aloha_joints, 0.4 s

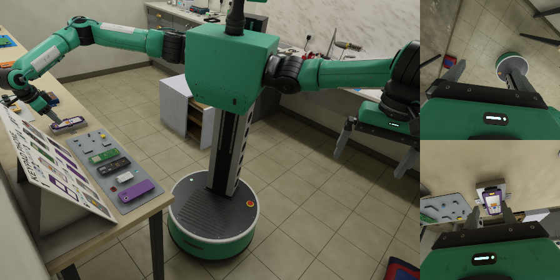R joints 104 72 -118 83 -71 100 -150, 480 -557 927, -42 16 -89, -36 -93 1, 50. L joints 148 68 -130 95 110 -103 22, 512 496 1191, 0 0 -100, 0 -100 0, 110. Torso joints 617. Base. Camera 1050 346 1521, -75 -30 -58, -43 90 9
[2.579, 1.184, -2.271, 1.657, 1.927, -1.798, 0.387, 1.00, 1.814, 1.262, -2.057, 1.451, -1.238, 1.737, -2.624, 0.46, 0.617, 0.000, 0.000, 0.000]

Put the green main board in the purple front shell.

[2.581, 1.180, -2.270, 1.651, 1.930, -1.802, 0.385, 1.00, 1.892, 1.267, -2.098, 1.704, -1.270, 1.592, -2.395, 0.46, 0.614, 0.000, 0.000, 0.000]
